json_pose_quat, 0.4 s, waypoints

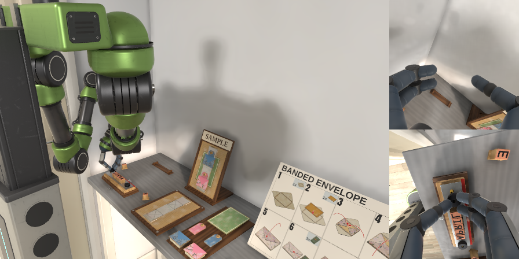R 358 321 63, 0 -1 -100, 98 -21 0, 7, tips 0 -12 144, 12 12 146, -12 11 146. L 548 323 363, 83 5 -56, 32 -86 40, 51, tips 0 34 131, 12 -33 133, -12 -33 133. Base. Camera -319 -789 727, 70 62 -36, 66 -75 0
{"right": {"position": [0.358, 0.321, 0.063], "rotation": [0.002, 0.777, 0.629, -0.003], "gripper": 0.007, "thumb": [0.000, -0.012, 0.144], "index": [0.012, 0.012, 0.146], "middle": [-0.012, 0.011, 0.146]}, "left": {"position": [0.548, 0.323, 0.363], "rotation": [0.102, 0.847, 0.247, 0.459], "gripper": 0.051, "thumb": [0.000, 0.034, 0.131], "index": [0.012, -0.033, 0.133], "middle": [-0.012, -0.033, 0.133]}, "base": [0.000, 0.000, 0.000]}

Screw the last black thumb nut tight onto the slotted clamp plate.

{"right": {"position": [0.357, 0.330, 0.062], "rotation": [0.002, 0.775, 0.632, 0.001], "gripper": 0.000, "thumb": [0.000, -0.008, 0.142], "index": [0.012, 0.008, 0.145], "middle": [-0.012, 0.008, 0.145]}, "left": {"gripper": 0.050}}
